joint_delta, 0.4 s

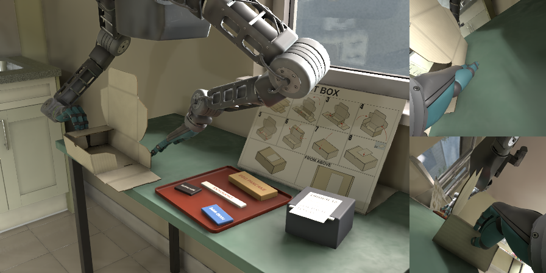R joints -29 46 -10 82 133 -98 -132, 157 -283 867, -12 81 -57, -10 56 82, 18, tips 15 30 125, 21 63 125, 4 64 125, -12 63 121. L joints -42 48 -67 125 -43 -40 30, -52 59 823, -2 6 -100, -46 88 6, 29, tips 55 -104 74, 26 -143 97, 4 -153 102, -18 -145 97. Torso joints 482. Base. Camera 507 1123 1330, -48 -81 -33, -86 51 0

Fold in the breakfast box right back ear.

R501495494497486517500485i500499500m501473485r500500500 L505523501528539471475501m500500500r500500500 T499 B500500500
